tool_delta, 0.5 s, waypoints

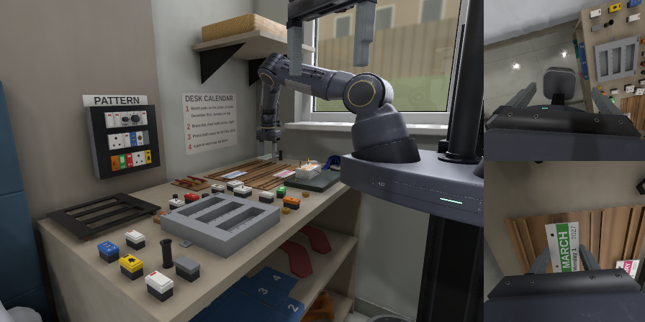R 121 251 1272, 0 100 1, 77 1 -64, 57. L 124 -54 419, 0 100 0, -54 0 84, 110. Base. Camera 1093, -1 21 98, 100 3 0

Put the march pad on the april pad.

R456610457500500500495 L500499500500500500500 B500500500
